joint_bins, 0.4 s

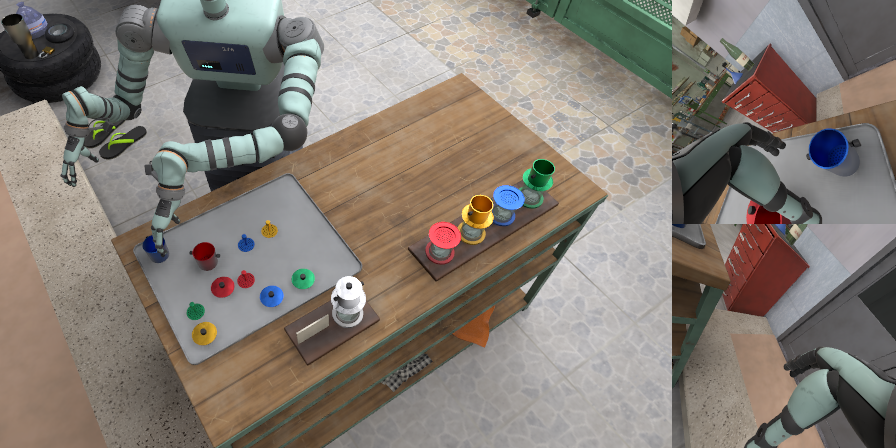R joints 14 22 21 137 64 -132 66, 425 -368 794, 0 0 -100, 94 -33 0, 81, tips 13 -10 103, 18 89 104, 3 90 105. L joints 93 26 -64 75 74 -90 86, 649 -28 860, -1 1 -100, -99 16 1, 78, tips 13 6 104, 17 -84 106, 3 -84 106. Torso joints 147. Base. Camera 1320 473 1961, -57 -7 -82, -12 99 0

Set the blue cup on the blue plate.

128 128 128 128 128 127 128 255 128 128 128 128 128 128 128 128 128 134 98 126 89 117 143 115 249 128 128 128 128 128 128 128 128 128 128 128 128 128
